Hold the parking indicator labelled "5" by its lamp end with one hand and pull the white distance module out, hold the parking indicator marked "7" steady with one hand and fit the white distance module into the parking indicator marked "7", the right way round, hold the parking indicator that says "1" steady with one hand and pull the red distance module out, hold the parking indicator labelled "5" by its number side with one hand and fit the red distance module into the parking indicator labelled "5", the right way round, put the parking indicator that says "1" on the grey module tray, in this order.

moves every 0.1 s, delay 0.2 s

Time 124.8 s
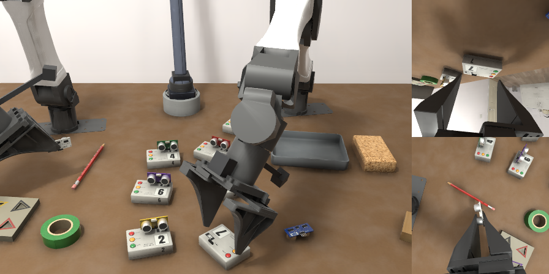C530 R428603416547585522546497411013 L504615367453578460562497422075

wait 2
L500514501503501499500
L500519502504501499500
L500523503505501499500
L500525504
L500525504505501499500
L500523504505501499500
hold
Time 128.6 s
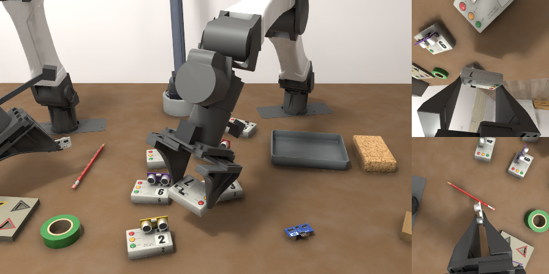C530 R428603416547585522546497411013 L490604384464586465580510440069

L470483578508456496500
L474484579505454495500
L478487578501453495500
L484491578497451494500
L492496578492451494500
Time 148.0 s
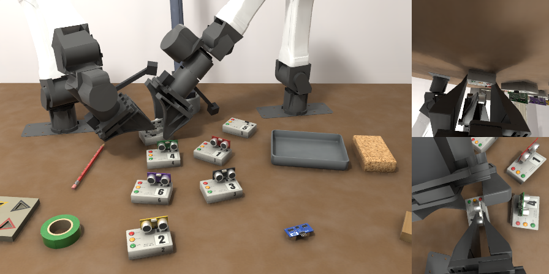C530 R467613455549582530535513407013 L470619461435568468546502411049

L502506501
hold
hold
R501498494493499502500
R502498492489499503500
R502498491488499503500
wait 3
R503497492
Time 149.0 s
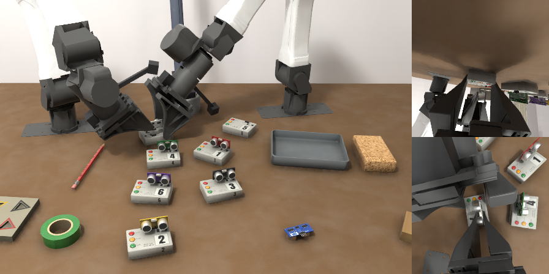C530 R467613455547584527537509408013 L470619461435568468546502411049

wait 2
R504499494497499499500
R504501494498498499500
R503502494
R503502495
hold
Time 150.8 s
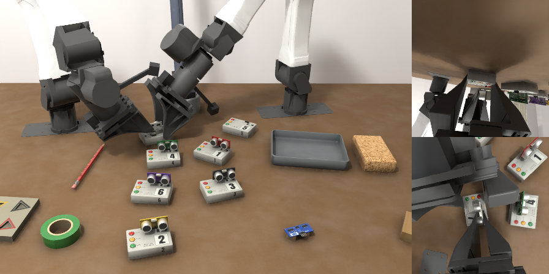C530 R467614454546585526537508408013 L470619461435568467546502411049

hold
hold
R505493496500502498500
R506492498501502497500
R506491498502502497500
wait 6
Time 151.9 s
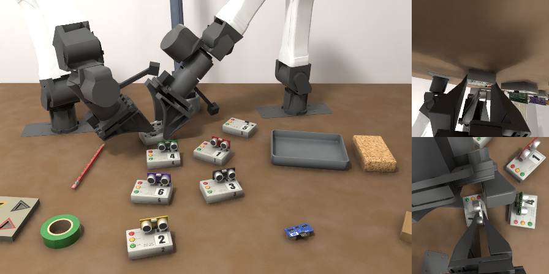C530 R467614454546585526536509407013 L470619461435568467546502411049

R505496497501501498500
R503500497501500499500
R499506497501500503500
R495512498501501506500
R491515499500501509500
R487517500499501511500
R486517500
R486517500
hold
R487516500500501510500
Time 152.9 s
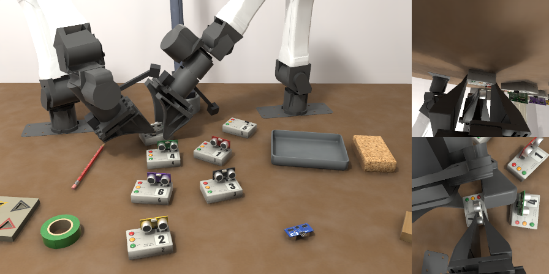C530 R467615454545585527536510407013 L470619461435568467546502411049

hold
R487516501
hold
hold
R487518496497502511500
R486520492494503512500
R486521489492503512500
R485523487491504513500
R484525486490504514500
R483526486
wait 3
R483525487491504514500
hold
hold
R479528489491504516500
R475532491492504519500
R469537493492504522500
R463541495493504526500
R459545496494504528500
R456548498494504530500
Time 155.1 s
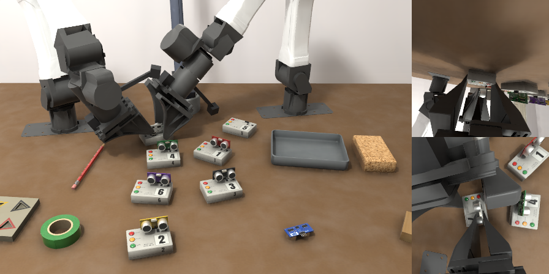C530 R467616454544586525536509407013 L470619461435568467546502411049

R455547499495504531500
hold
R455547499
hold
hold
R463538500496503525500
R470530501497502519500
R479522502498501513500
R487514503500501508500
R497502502500500501500
R505491499500499495500
R507489498500500494500
R506490498
R503495498499500497500
R499499499499500500500
R499500499
hold
hold
R499500499499500500510 L502506501500500499511
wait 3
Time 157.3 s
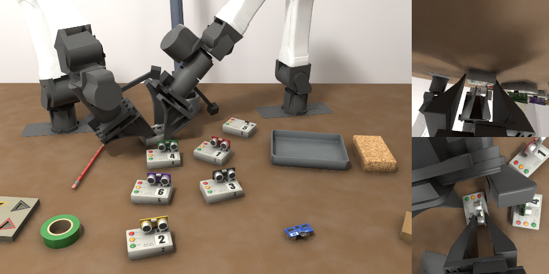C530 R466616454544586526537509407023 L470619461435568467547502412060

R497494498499500499500 L503497502
R494482498500499498500 L504483502500500498500
R493472494498499496500 L507470503
R497463487495499494500 L508460503500502497500
R508458480490499490500 L508453500498505497500
R520458476485499488500 L511458496496512493500
R524465479485499488500 L522476492495520485500
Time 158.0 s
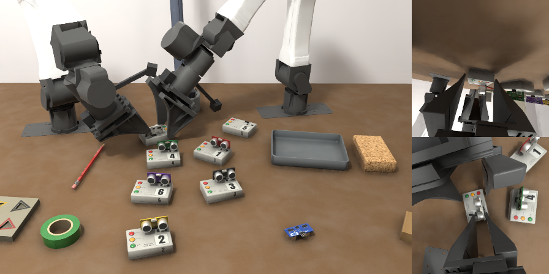C530 R465613453545586525535508407023 L472616462437570468547502412060

L534498487495529474500
L544511480496536468500
R511488490494501495500 L549514476498542466500
R511485488493502495500 L550515476501546468500
R517478484490502492500 L552511478504550472500
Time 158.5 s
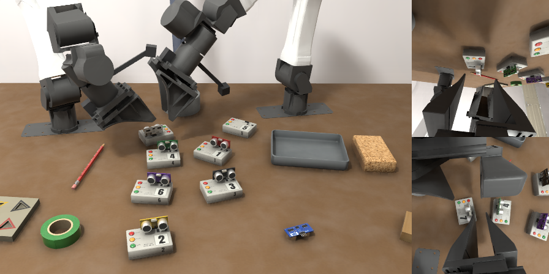C530 R469604448553584515537494407023 L476605457440575473532491406060

R520472482487502491500 L551504481507552479500
R521468481485502490500 L547497483510552486500
R518470482486501491500 L540495484512548492500
R513477486 L531495485511542498500
L522504489510533501500
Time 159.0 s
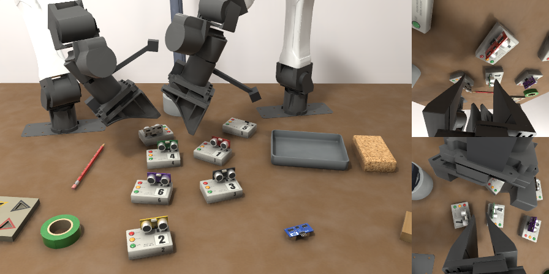C530 R473600446557581510536486408023 L492608445459591496485489402060

L514517495
L508526500506514502500
L503529503
L501527505504504501500
L501522506
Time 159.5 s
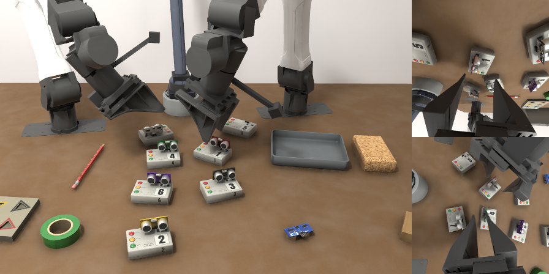C530 R475597444560579506535480409023 L501609438463592516454497411060

L500515503503501501500
hold
hold
hold
hold
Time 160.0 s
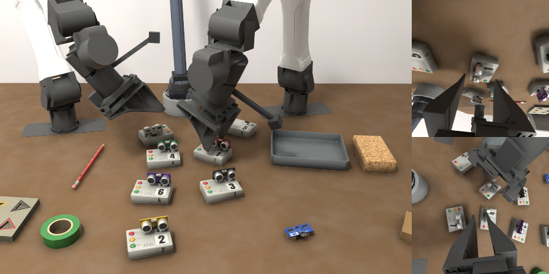C530 R475597444560579506535480409023 L502614439464591519451499413060

L498512500502500502500
L497517499501500502500
L497522500
L498524501502499502500
L498524502
L497521502503499502500
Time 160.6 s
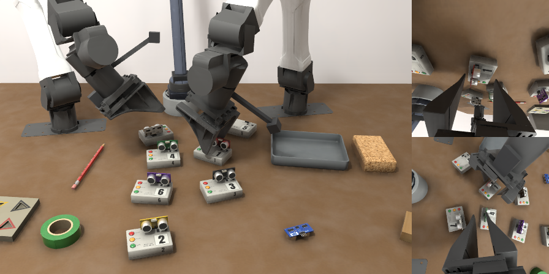C530 R475596444560579506535480409023 L501617439463591519451498413060

L498517502
L499513502
hold
hold
hold
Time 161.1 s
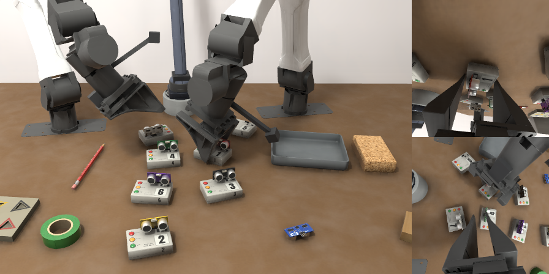C530 R475596444560579505535480409023 L501621439462591519451498413060

L501507503503499500478
hold
hold
hold
hold
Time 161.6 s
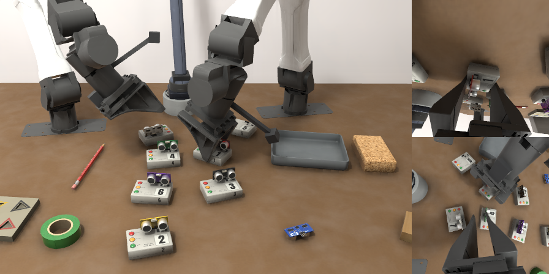C530 R475596444560579505535479409023 L501621439462590519451498413049

hold
L505494502500507501500
L509482501498515501500
L516478501497524501500
L522479501497528500500
L524491503499526499500
L523506506501521498500
L518515505
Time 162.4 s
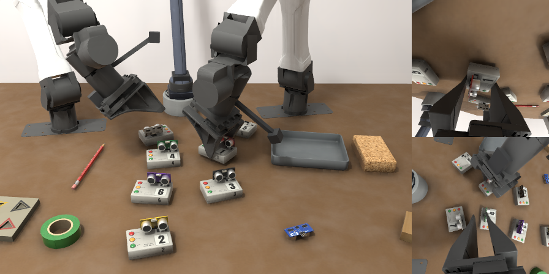C530 R475596444560579505535479409023 L505619440466591525438499421049

L511519501500509499500
L509519501500505498500
hold
hold
L503510499501501498500
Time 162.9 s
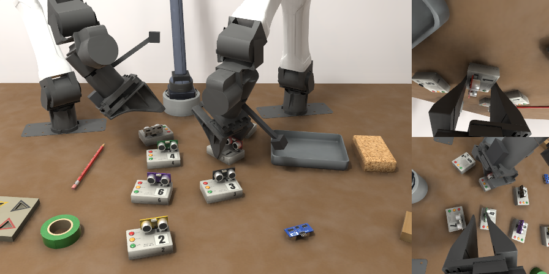C530 R475596444561579505535479409023 L509621442470591530428500431049

L502509501502500498500
L502511502503500497500
L503512502
L503513502
L503513502503500497500
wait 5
L500500500500500500500
hold
hold
hold
L500500500
hold
hold
hold
L500500500500500500511
hold
hold
hold
R504491493496501499539 L501497499501500499500
L503485497500500498500
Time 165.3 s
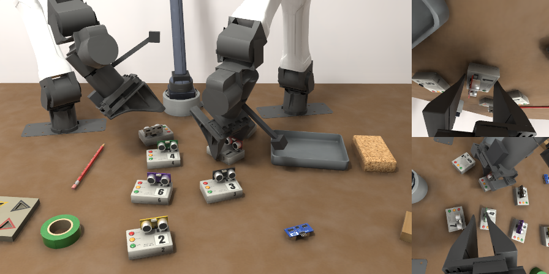C530 R475596444561579505535479409023 L508621442471591531428500431060

L506472495499499499500
L508464492499495498500
L511464492501489496500
L516473493505479492500
L521485497510470488500
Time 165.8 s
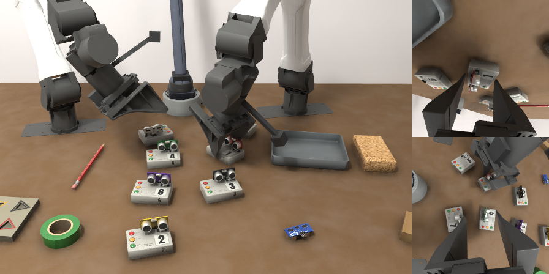C530 R475596443561579505535479409062 L509618441471590531428501431060

L523494500514462485500
L525498503516456482500
R503492494496501499500 L524500504518452481500
R504492493493499499500 L521499504518450480465
R507493490487494500500 L519497504518449480500
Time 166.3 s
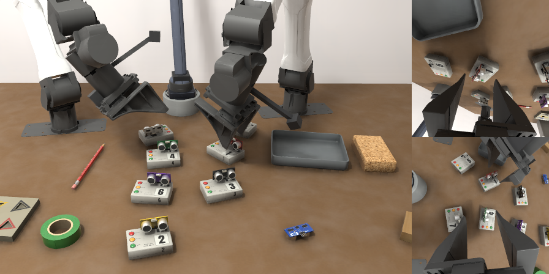C530 R475596443561579505535479409062 L514612440470590530450512414060

R511493487479489501500 L516496504518449480500
R517490483471483502500 L514495505518449480500
R522489480465478502500 L513495506518449480500
R526488480460475503500 L510494504518449480500
R528488480457473504500 L508493502518449480500
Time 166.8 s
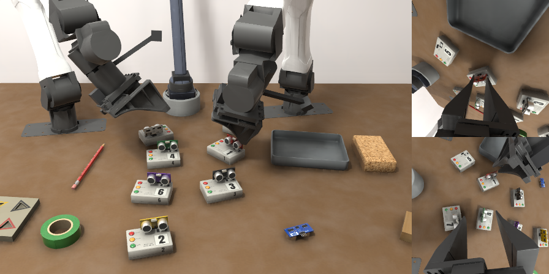C530 R476595443560580501540471413062 L519612440470590532503534406025

R530490481456472506500 L507493501518450480500
R531493481455472507500 L505494500519450480500
R531496481456473508500 L504494499519450480500
R531497481456473509500 L502493498519450480500
R532499482456473510500 L500493496519450480500
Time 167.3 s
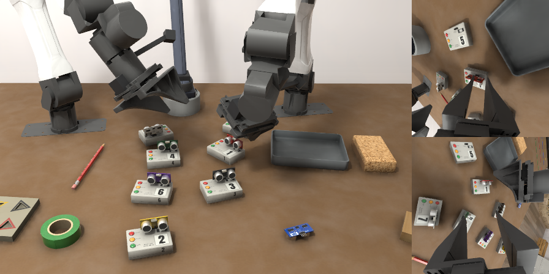C530 R485593440558580487564445446062 L522610441470590533555544429025

R533500482457473511500 L499493494519450480500
R534503485457473512500 L498494493520450480500
R533506488458473514500 L498495491520450480500
R533509491458473515500 L499496489520450480500
R532510493459474516500 L499497486520450480500
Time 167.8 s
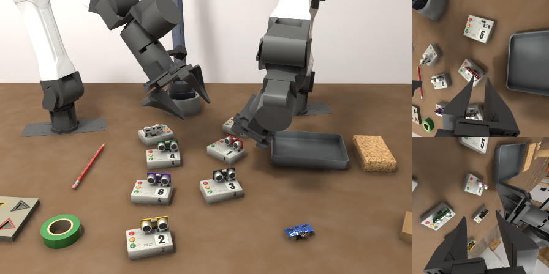C530 R495595439556578472580440494062 L522608440469589534588540476025

R530513494461475517500 L499498484520451480500
R527516495463476517500 L499499482520452480500
R523519497467478517500 L500500481519455481500
R517523499471480517500 L501501481518459483500
R510528500476483516500 L501502483516465486500
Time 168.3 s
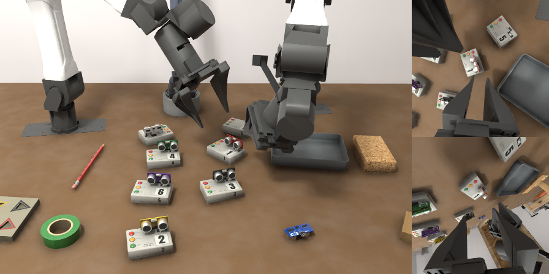C530 R504601441553574459584462540062 L521606436467588534592523531025

R504531501481487514500 L500502486513471489500
R502529500486491510500 L495499494508479493500
R499527500491494507500 L490495501504486497500
R496523499494497506500 L489495504
R495518499 L491495506500495501500
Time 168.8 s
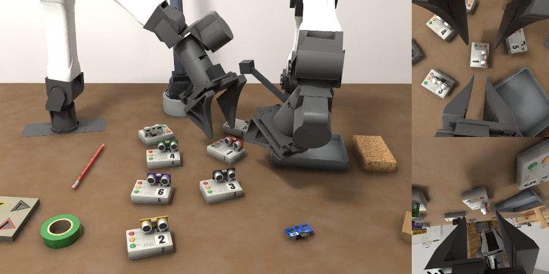C530 R508611444549573452577489562062 L521606431466587535576504565025

R496512499
hold
hold
hold
R499512501499498501500
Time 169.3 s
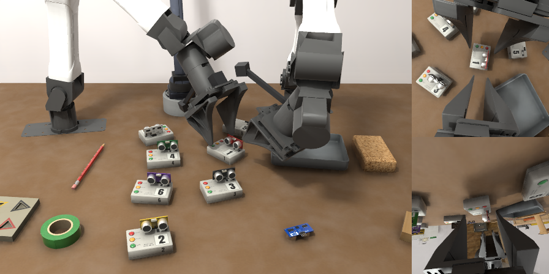C530 R507615444548573451576493564062 L520606432466587536572500570025

R501516502501496500500
R500520502501496499500
R498523502501495500500
R496524502
R496522501501496501500
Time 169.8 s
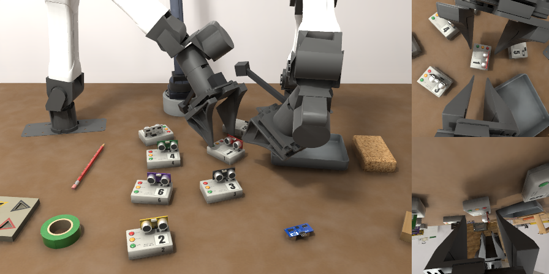C530 R508616443549572451576492565062 L520606432465587535572500570025

R496518500501497501500
R496514500
hold
hold
hold
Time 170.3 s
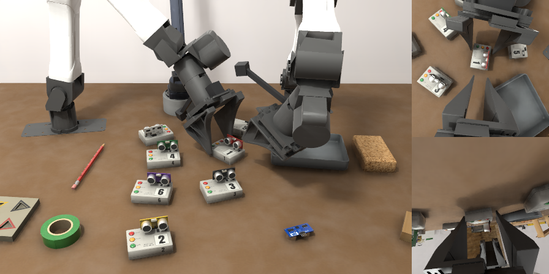C530 R506621444551572453574491566062 L520606432465587535572500570025

hold
R497509500501498502476
hold
hold
hold
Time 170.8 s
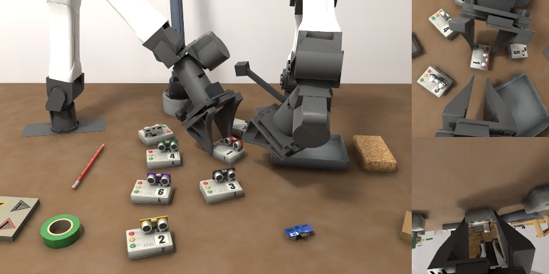C530 R507621444551572453574491567049 L520606432465587535572500570025

hold
R497509500501499502500
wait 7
L491498502
L487502505497498502500
L484506509
L483508512
L483507512497498502500
L484507511
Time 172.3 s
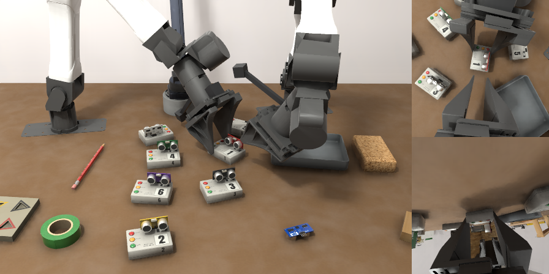C530 R507621444551572453574491567049 L519608433466587536571500570025

L485508510
L487510509498498503500
L488512508499498502500
L490514507500498502500
L492510505
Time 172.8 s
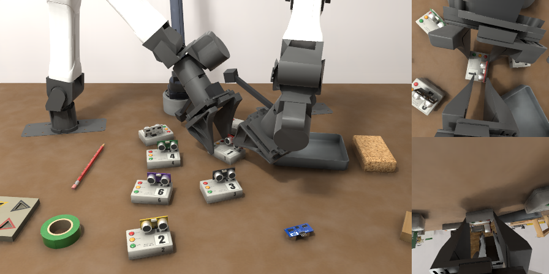C530 R507621444551572453574491567049 L515612439466587536571499570025

L493506504500499502500
L494502503
L495500502500499502500
hold
hold
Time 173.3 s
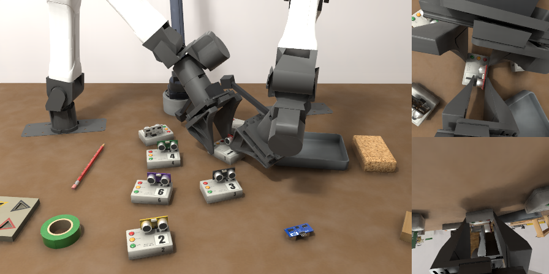C530 R507621444551572453574491567049 L514616441466587536571499571025

L495499502501499502475
L495499502
hold
hold
hold
hold
